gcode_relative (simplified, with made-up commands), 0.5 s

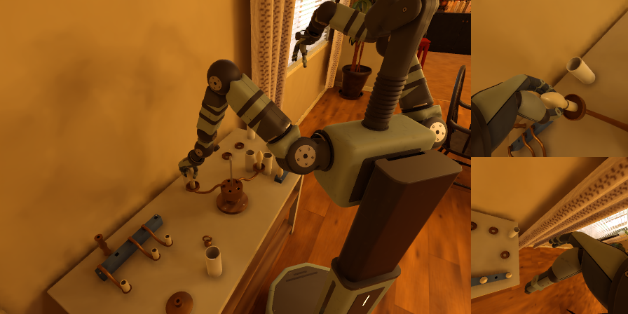R 554 -11 1332, 0 0 -100, 100 0 0, 81, tips 13 -11 103, 20 89 104, 5 90 105, -9 34 55. L 377 519 966, 0 0 -100, -66 -75 0, 24, tips 13 -21 104, 20 -59 105, 5 -57 104, -8 -34 49. Base. Camera -432 515 1642, 78 -18 -60, -25 -97 -2

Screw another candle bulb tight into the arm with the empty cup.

T1 G91 G1 X-0.1 Y-0.2 Z0.0
T2 G91 G1 X1.1 Y0.2 Z-0.6 A0.0 B-0.3 C-55.3 S9.3
T2 M100 (ring) 0.0 -1.0 -0.7
